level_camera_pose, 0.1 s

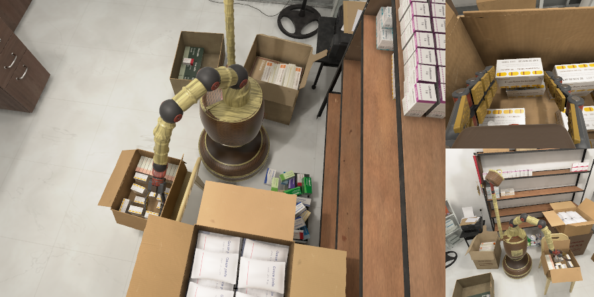R -489 1791 425, -22 59 -78, -96 0 26, 81. Base. Camera 2323, -5 91 41, 100 5 0
R378948356478559422404500526081 B500500500

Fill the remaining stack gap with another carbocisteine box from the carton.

R378937357477558422404500528077
